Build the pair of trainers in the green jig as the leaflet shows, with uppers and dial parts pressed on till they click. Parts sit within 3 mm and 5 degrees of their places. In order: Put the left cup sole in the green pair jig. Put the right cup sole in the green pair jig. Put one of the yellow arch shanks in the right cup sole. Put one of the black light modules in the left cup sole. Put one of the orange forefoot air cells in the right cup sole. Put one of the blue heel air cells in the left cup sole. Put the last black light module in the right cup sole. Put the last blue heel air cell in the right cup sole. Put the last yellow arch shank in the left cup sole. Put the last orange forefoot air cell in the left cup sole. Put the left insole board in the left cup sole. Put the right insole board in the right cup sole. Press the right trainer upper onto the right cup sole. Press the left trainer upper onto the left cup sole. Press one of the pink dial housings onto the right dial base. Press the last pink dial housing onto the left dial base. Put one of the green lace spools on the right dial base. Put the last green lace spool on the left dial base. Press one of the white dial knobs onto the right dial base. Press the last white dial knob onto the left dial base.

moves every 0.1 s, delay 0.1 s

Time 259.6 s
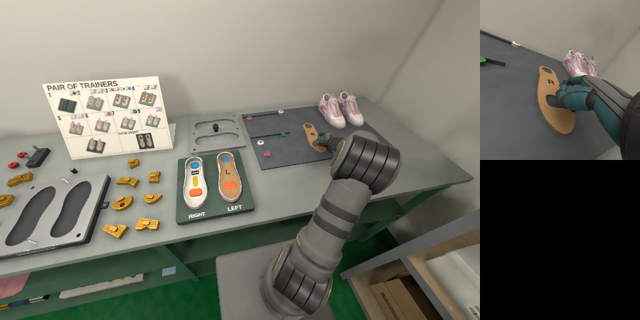C548 R592641396481591538545474585000t527565579i524592602m505534554e558563299 E488548

hold
hold
hold
R500480500
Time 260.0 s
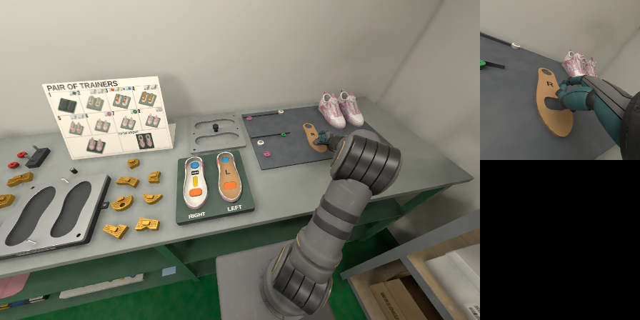C548 R592640396481591537545474585000t527565579i525592602m505534554e558563299 E488548

R500464500
R500466500
R500483500
hold
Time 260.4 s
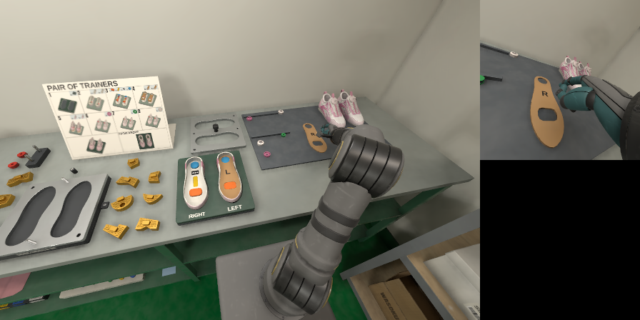C548 R592631396481591537545474585000t527565579i525592602m505534554e555560296 E488548

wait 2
Rt500499502i499500500
Rt499488513i496499501m500500501
Rt495468524i493498501m500501504
Rt490436524i492497502m500501506
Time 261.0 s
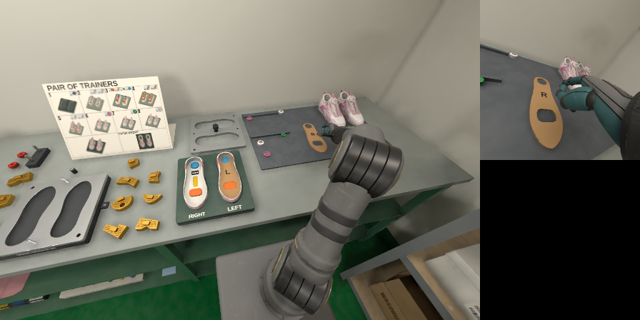C548 R592630396481591537545474585000t527563582i523592602m505534554e555560296 E488548

Rt489438513i494497501m501501505
Rt490459503i495498501m500502505
Rt494477496
Ri498500500
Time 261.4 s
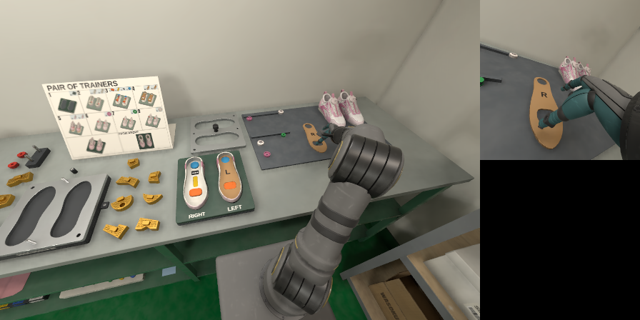C548 R592631396481591537545474585052t515498606i514589604m505536561e555560296 E488548

Rm500501501
Rt499497499
B500497500
B500488500
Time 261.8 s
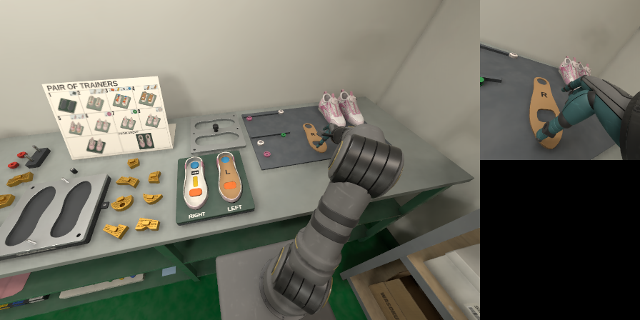C548 R592631396481591537545474585061t513490603i513589604m505537562e555560296 E488548

B500475500
B500462500
B500452500
B500444500
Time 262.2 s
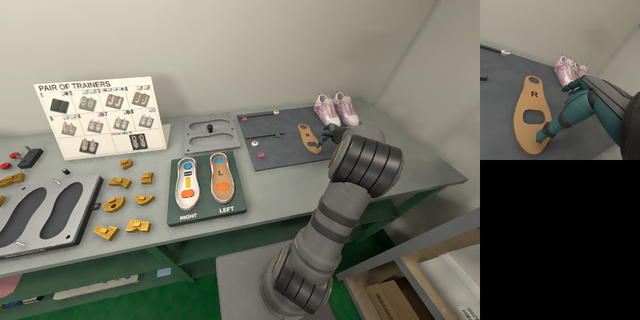C548 R593630396482591537545474585061t513489603i513589604m505537562e555560296 E488548

B500439500
B500436500
B500436500
B500440500
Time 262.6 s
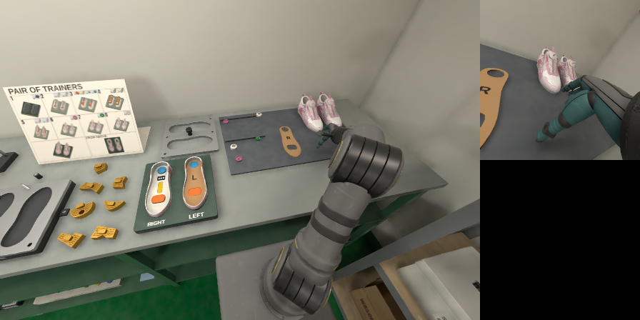C548 R592630396481591537545474585061t513489603i513589604m505537562e558560297 E488548

B500447500
B500456500
B500467500
B500480500
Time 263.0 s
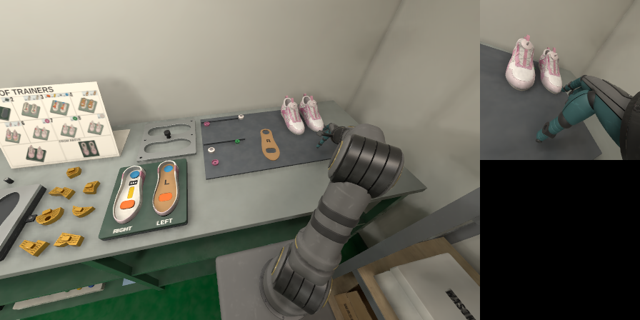C548 R592631396481591537545474585061t513489603i513589604m505537562e555560296 E488548

hold
hold
hold
hold
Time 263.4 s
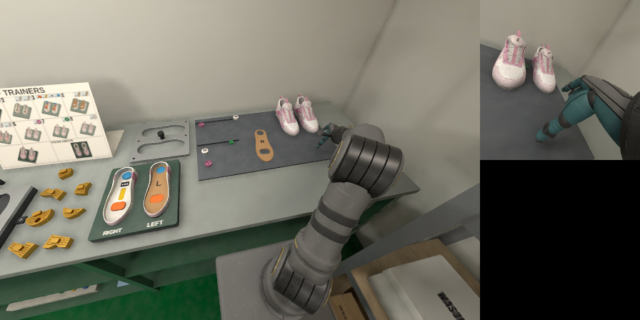C548 R592630396481591537545474585061t513489603i513589604m505537562e555560296 E488548

R491500502499494499500t500501500i500499500
R480500505498487498500t500506501i500494501
R466499509497477496500t500510499i500489497
R457500511496470495500t500512494i500486491
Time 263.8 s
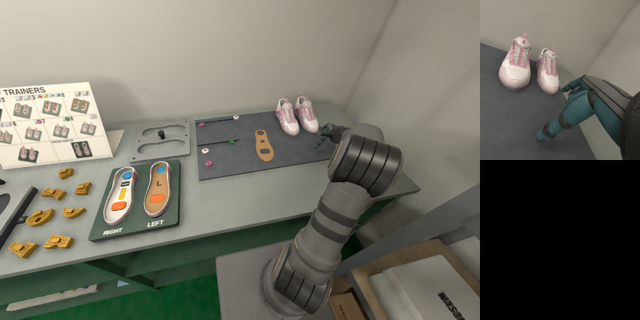C548 R589630396480591535539475588058t513491604i513587604m505537562e554560296 E488548

R451500512496466495500t500509493i500494494
R450500511496465495500i500497494
R452499509496465494500t500504498i500498500
R453499507497465493500t500511499i501488498m500500498
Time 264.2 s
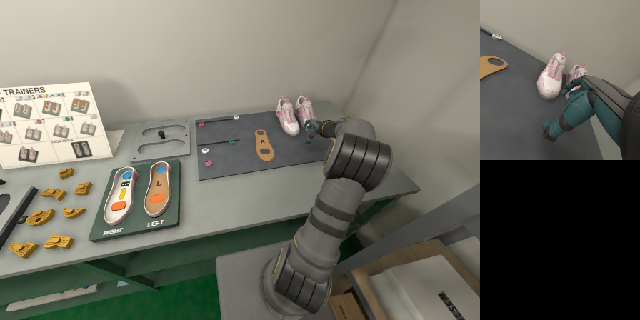C548 R573631400475594522501478597039t513504598i513575598m505537562e554563300 E488548

R456499504498465493500t500503499i500497500m501500500
R458500501498465494500t500508499i500493499m500500498
R461500499499465494500t501512498i501490498m500500497
R463500498499465493500t501512498i501489497
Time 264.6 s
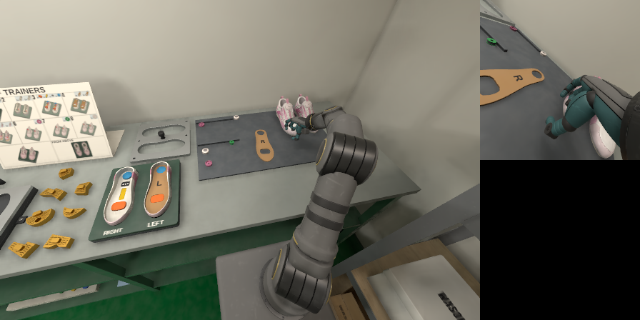C548 R555630401478597506452484586027t513512597i513566596m505537561e554568308 E488548

R466499497500465493500t499491498i499509499m500500502
R468499497501465493500t499493496i499508497
R470499497502465493500t499488498i499512500
R472500497502465493500t500490505i500509506
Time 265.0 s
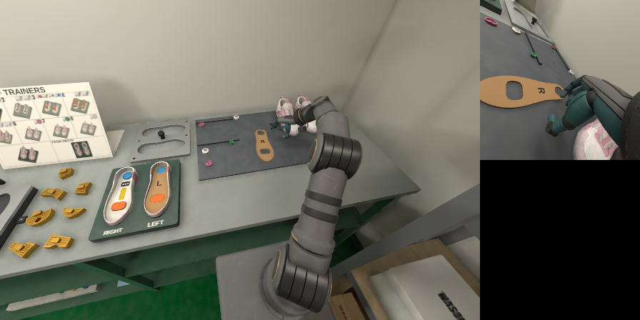C548 R544630400485599499422489562027t513512594i513567594m505537561e553573313 E488548

R475500497503465494500t500490507
R477502497503465494500i500506505
R478506497503466494500
R480511497503469494500
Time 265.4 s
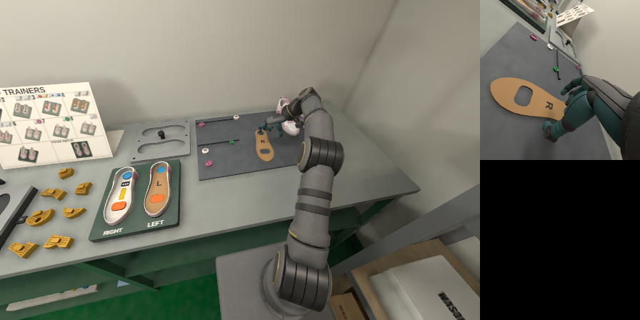C548 R535631399494600498403494522043t513502599i513577600m505537562e550582320 E488548

R486515498502479496500
R494516499
R499511500500497500500
hold
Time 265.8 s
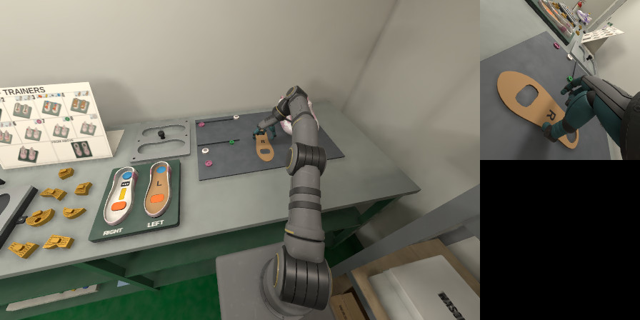C548 R530635398500600500400500493044t513501600i513578601m505537562e546591326 E488548

hold
R500500500
hold
R500501500
R500505500
R501511500
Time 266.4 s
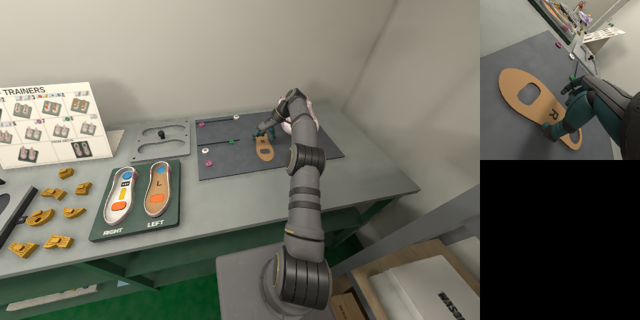C548 R530637398500600500400500492044t513501600i513578601m505537562e546592326 E488548

R501515500501500499500
R501515499
R500510499
hold
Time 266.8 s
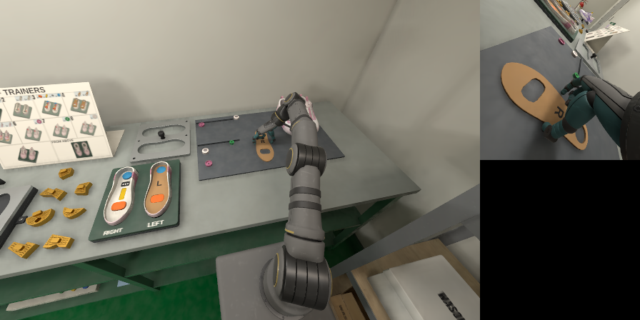C548 R530642398500600500400500492044t513501600i513578601m505537562e547591326 E488548

hold
Rt500502498i500497497
Rt500505494i500494494
Rt500506494
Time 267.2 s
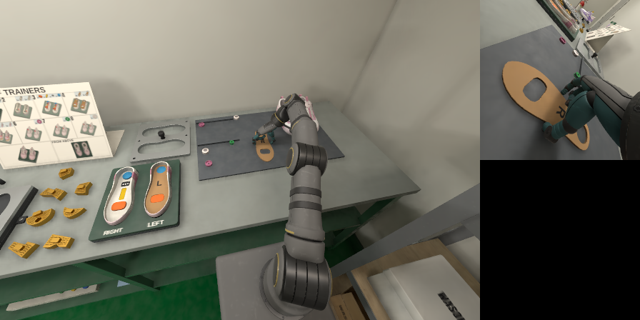C548 R530642398501600501400501492043t512501599i513576599m505537562e547590325 E488548

R500502500t500504498i500499500
Rt501503503i501496503m500500499
Rt501503504i501495503m500500498
Rt501504501i501493499m500500497
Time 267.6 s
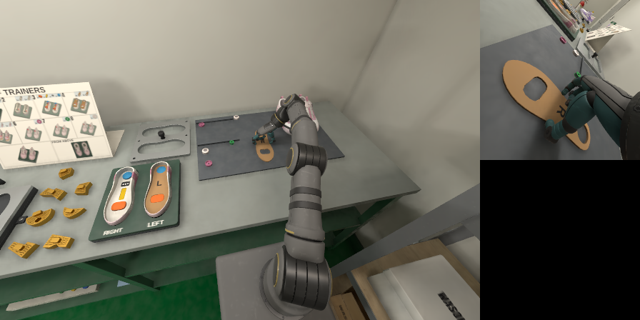C548 R530642398500600501400500492038t512505596i513574597m505537562e547590326 E488548

Rt500505499
Rm500500497
Rt500506499i500494499
hold
Rt501507500i501492499m500500497
hold
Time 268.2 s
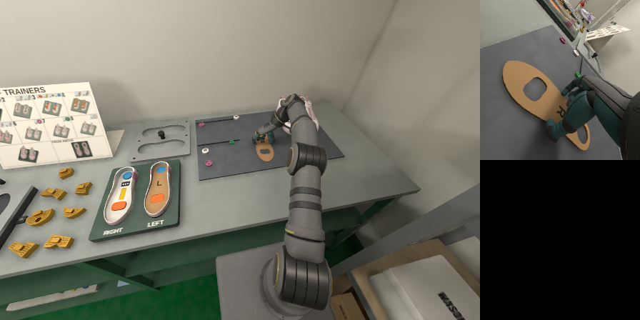C548 R530642398500600501400501492036t512506596i513572596m505537557e547590326 E488548

R501500501t501509500i501491499
R500499500m500500498
R500496500
R500492500
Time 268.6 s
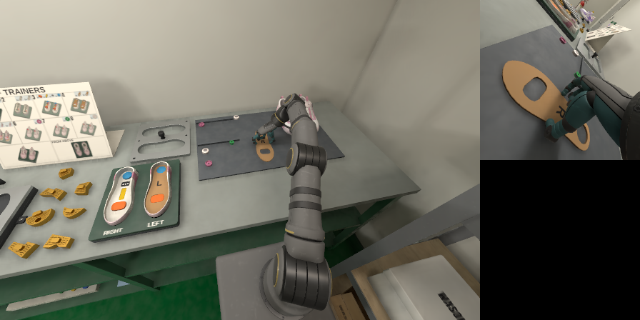C548 R530642398501600501400501492036t512506596i513572596m505537554e547591325 E488548

R500485500
R496479500
R476479499499499500500
R455481499
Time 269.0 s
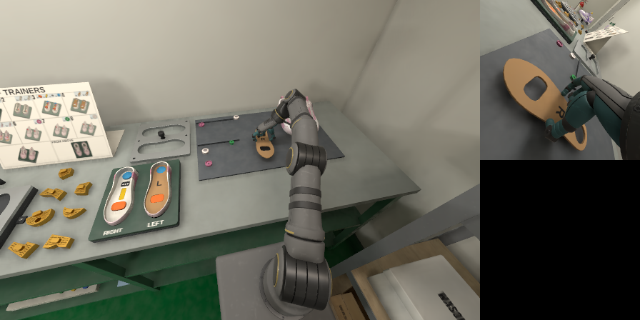C548 R529637398501600500400501492036t512506596i512572596m505537554e546590325 E488548

R437487497498499500500
R431490496498499500500
R428493493498498500500
R428493490498498501500
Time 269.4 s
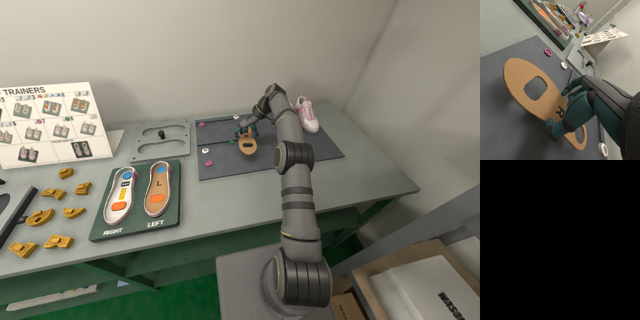C548 R507632397501600498400501491036t512506596i512572596m505537554e538588325 E488548

R429493486498498501500
R430493483
R431493480499498500500
R432493477499498500500
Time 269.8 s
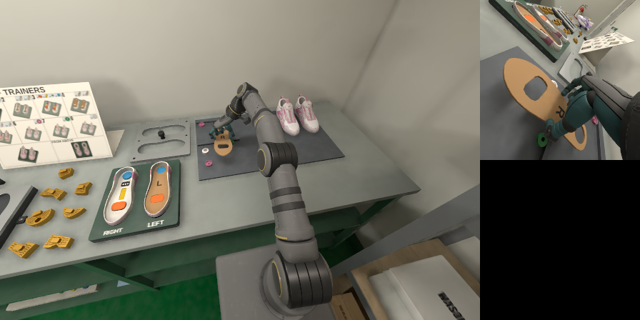C548 R481630391501600496401500488036t512506596i512572596m505537554e527587324 E488548

R434493474498498500500
R435493470
R436493467498498500500
R437492464
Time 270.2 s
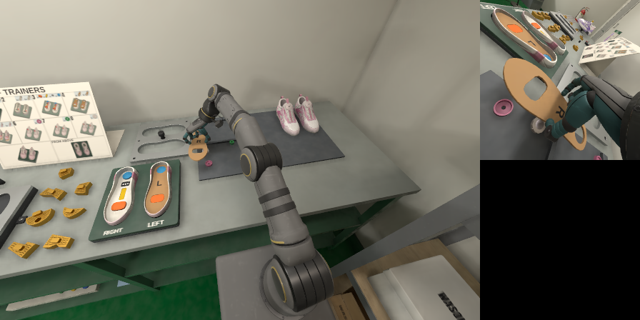C548 R457628382501600494401501486036t512506596i512572596m505537554e517587321 E488548

R440493462499498500500
R442492459499498501500
R444493456498498501500
R445493453
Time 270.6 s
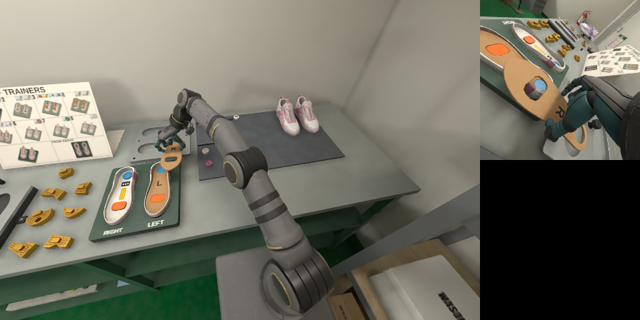C548 R433625365502600492401500483036t512506596i512572596m505537554e505585315 E488548

R448493451498499500500
R450492449498498500500
R453492446498498500500
R455494445
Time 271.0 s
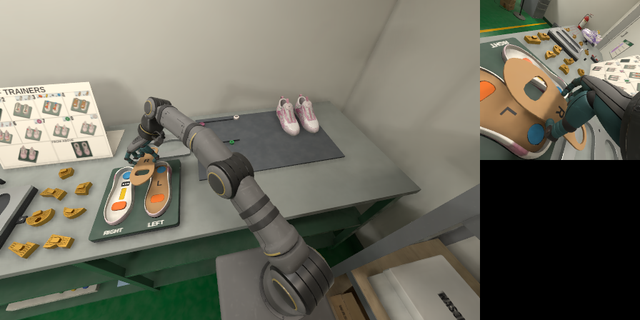C548 R416623349502599490402501482036t512506596i512572596m505537554e498585310 E488548

R460498449499499500500
R466505456498499500500
R477511473
R489514488
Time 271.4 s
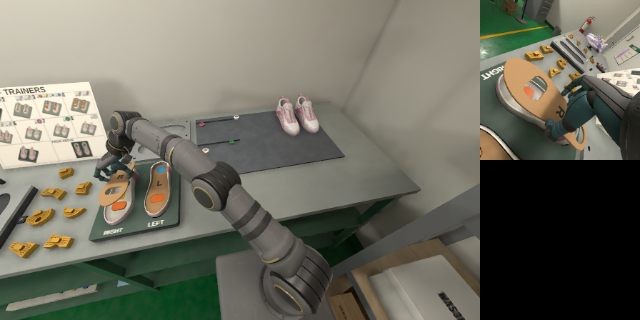C548 R402623332503599488402501480036t512506596i512572596m505537554e491585303 E488548

R497511498
hold
hold
hold
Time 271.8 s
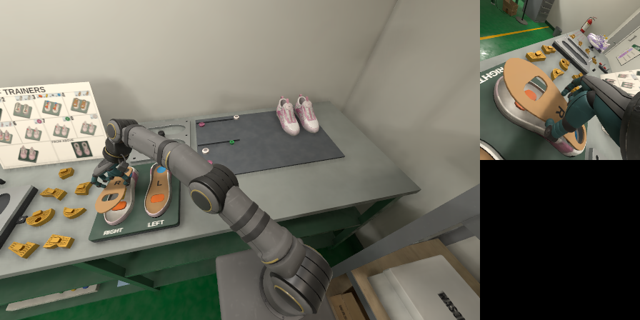C548 R400627330503599488402500480036t512506596i512572596m505537554e490586302 E488548

hold
hold
R502499501
hold
R502499501
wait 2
R501503499505499501500e500490494
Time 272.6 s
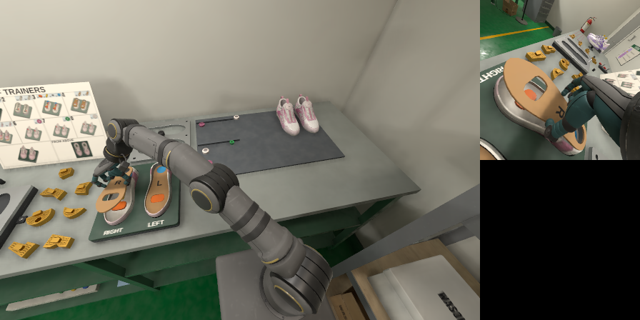C548 R401627330503599488402500480036t512506596i512572596m505537554e490586302 E488548

R500507498509498501500
R500509498t500509499m500501499
R501509499504499500500
R501510501
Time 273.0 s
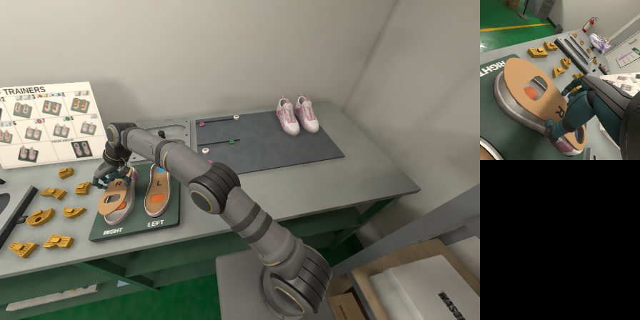C548 R400629330502600495402501478036t512506596i512572596m505537553e491582299 E488548

R501510501
R501509501
R501507500
R501504500
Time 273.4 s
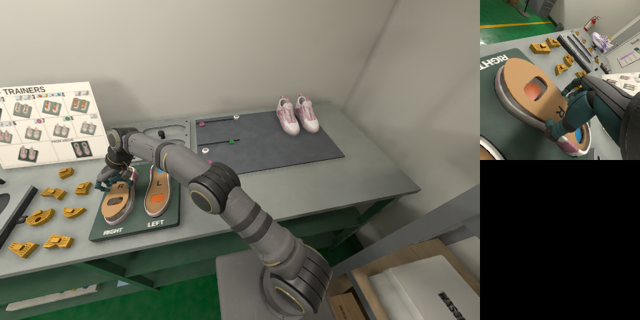C548 R400633330503600496402502478036t512506596i512572596m505538553e491582299 E488548

Rt500506499i501493499
Rt500502500i500498500
Rt500499501i500501501
Rt500498502i500502502
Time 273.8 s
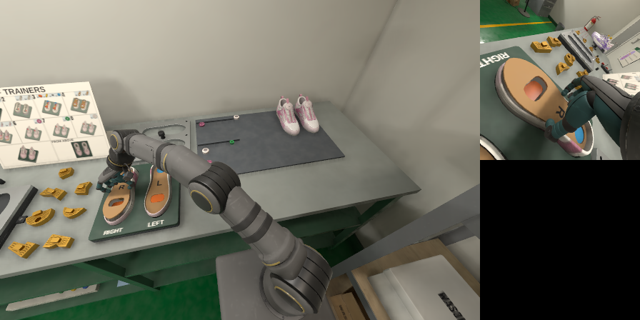C548 R400634330503600496402502478036t512506596i512572596m505538553e491582300 E488548

Rt500498502i500503503
Rt500496504i500505505m500499504
Rt501496504m500500505
Rt501497502m500500505
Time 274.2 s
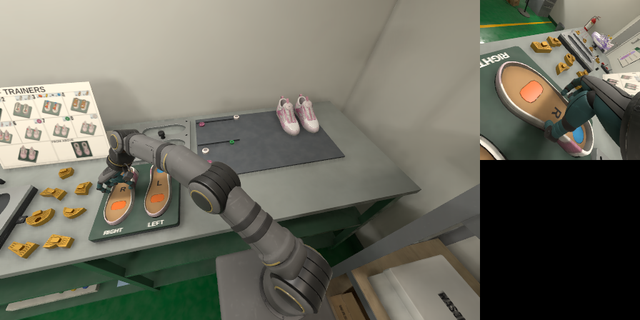C548 R400634330503600496402502478042t512503600i512577601m505537555e491582300 E488548

Rt501498501m500500505
Rm500499504
Rt500499500m500499504
hold
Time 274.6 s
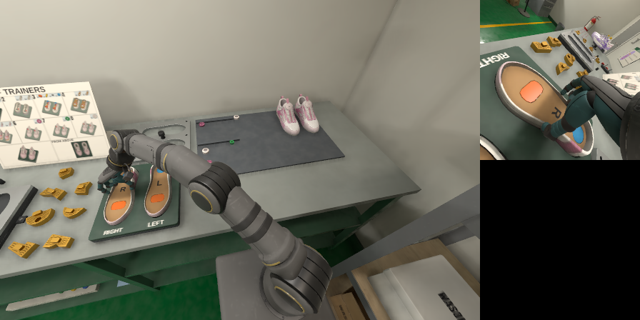C548 R400634330503600496402502478044t513501601i512578602m505537560e491582300 E488548

hold
R501491500
R502481499
R504469498
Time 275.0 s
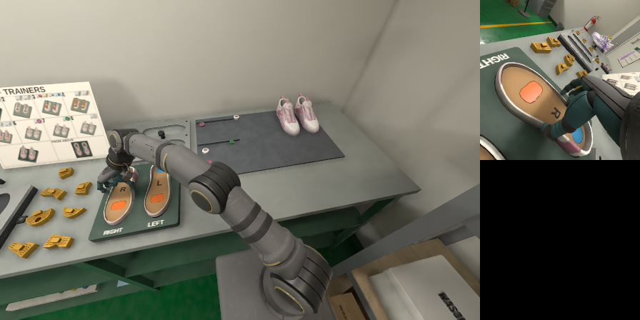C548 R400632330503600496402502478044t513500601i512578602m505536562e491582299 E488548

R507462497
R508458496
R508459496
R506471497
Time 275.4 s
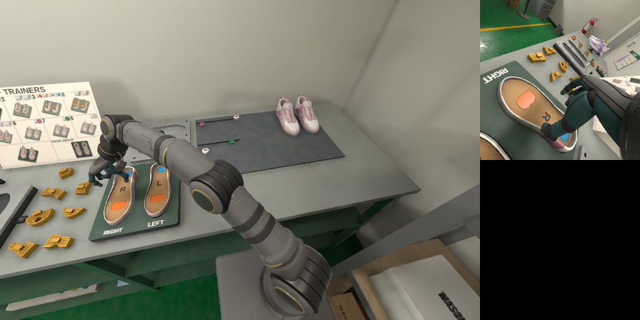C548 R402619329502600497402502478044t513500601i512578602m505536562e492579298 E488548

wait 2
R501499500
hold
Ri500501500
Rt500499501i501502501m500500504
Rt500495502i502506502m499502517
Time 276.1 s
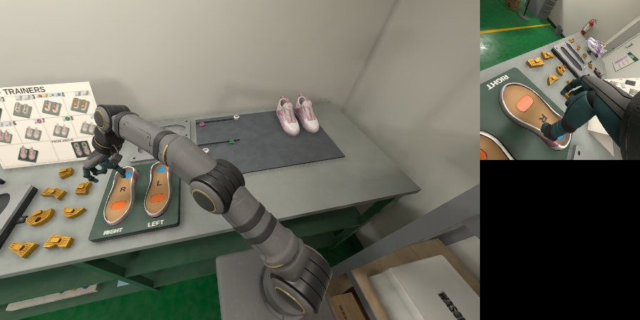C548 R403614328503600496402502478045t513500601i512578602m505536562e493578297 E488548

Rt500492502i504506503m498519535
Rt501492501i505508501m498546537
Rt500494500m499545525
Rm500532509
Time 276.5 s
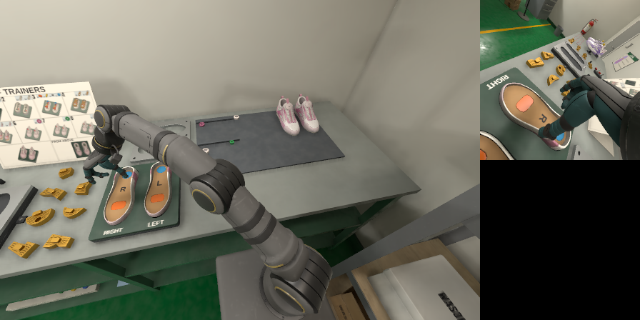C548 R403614328503600496402502478064t513493603i516587605m504553597e493578297 E488548

Rm500517500
hold
Rm500505499
hold
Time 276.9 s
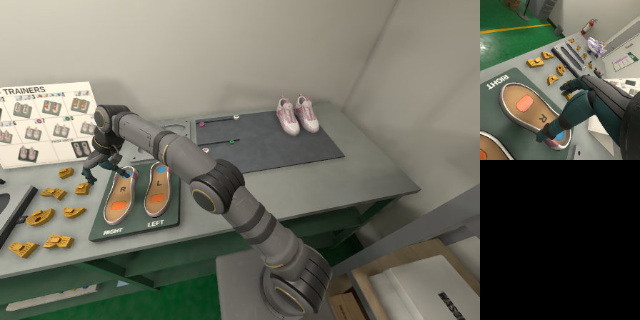C548 R403614328503600496402502478081t513490603i518589604m503588605e493578297 E488548

R501499501
R503500506500503500500
R508500516499509498500
R516501532498517497500
R525501548497526495500
